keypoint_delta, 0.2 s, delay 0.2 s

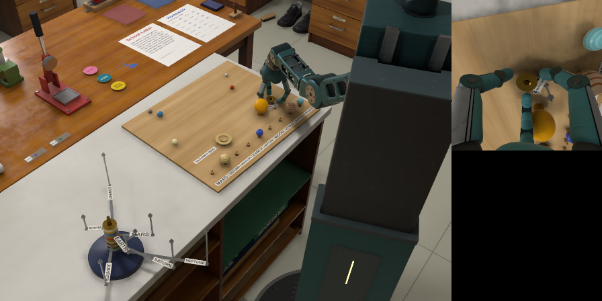R 187 1135 1485, 0 100 0, 18 0 -98, 49, tips 0 -33 152, 28 16 153, -28 16 153. Base. Camera 1167, 1 69 73, 100 -2 0

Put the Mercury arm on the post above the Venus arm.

R500504500501499493499500507t500504501i495497500m505497500 B500500500
